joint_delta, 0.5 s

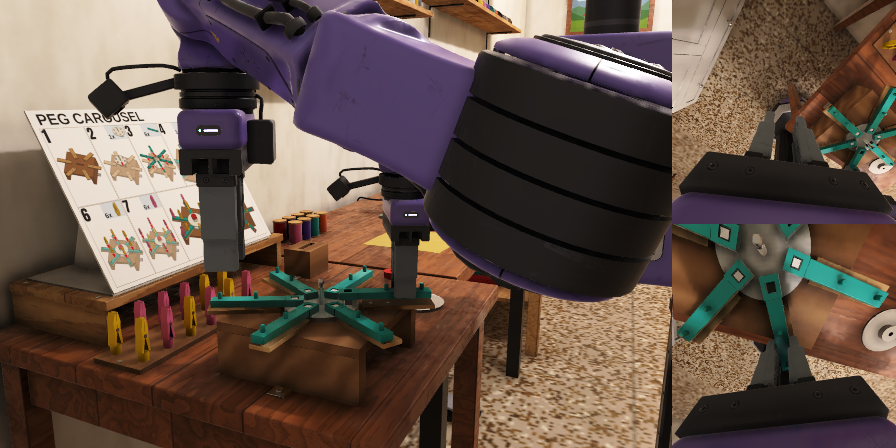R joints 72 7 98 117 -57 -131 -50, 279 68 103, 1 -1 -100, 43 -90 2, 17. L joints 137 96 63 129 47 138 8, 353 376 217, 0 0 -100, 41 -91 0, 28. Torso joints 675. Base. Camera 69 793 346, 38 -90 -21, -92 -39 -1

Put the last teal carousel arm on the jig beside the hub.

R485501492498477506492483 B500500500
